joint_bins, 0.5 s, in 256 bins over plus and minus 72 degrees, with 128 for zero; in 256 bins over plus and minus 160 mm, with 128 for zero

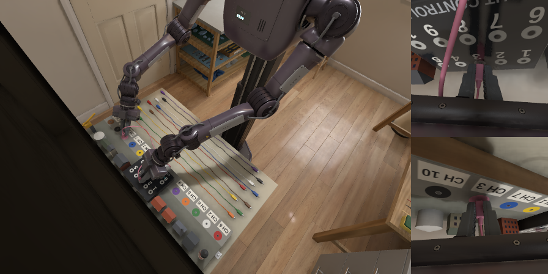R joints 13 24 -13 63 -37 -21 14, 584 -241 862, 55 34 -77, -53 85 -1, 11. L joints 26 -6 -26 48 1 -35 11, 660 12 890, 61 -18 -77, 29 96 0, 11. Torso joints 925. Base. Camera 738 342 1661, -45 -32 -84, -70 71 10

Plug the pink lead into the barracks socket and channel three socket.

132 127 126 120 128 129 126 1 132 126 129 119 127 130 128 0 127 128 128 128
